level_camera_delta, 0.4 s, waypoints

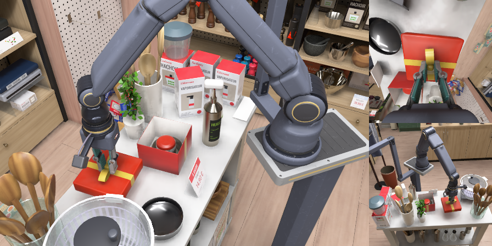R -186 642 532, -1 100 0, -98 -1 21, 15. Camera 761, 0 69 73, 100 0 0

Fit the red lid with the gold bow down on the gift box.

R594463554500499499485
